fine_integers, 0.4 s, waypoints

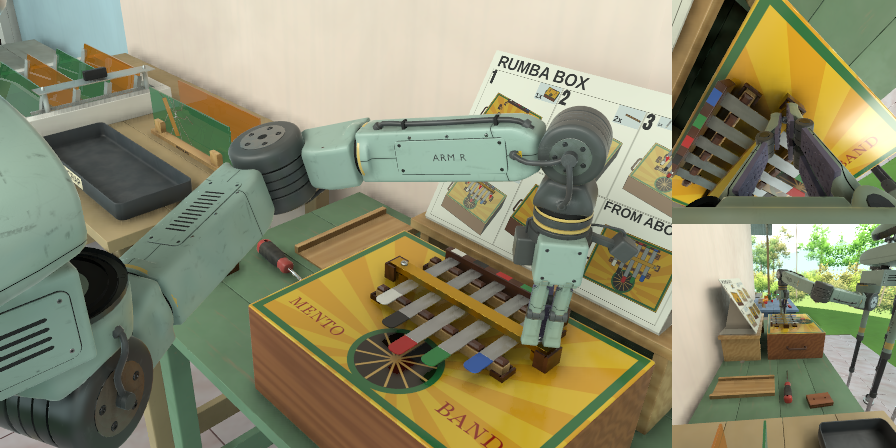R 728 -176 206, 0 0 -100, -78 -63 0, 6. Base. Camera 105 -510 737, 57 66 -50, 75 -66 0
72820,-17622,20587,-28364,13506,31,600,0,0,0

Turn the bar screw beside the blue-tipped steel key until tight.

72702,-17589,20617,-30476,7662,27,2100,51,38,1
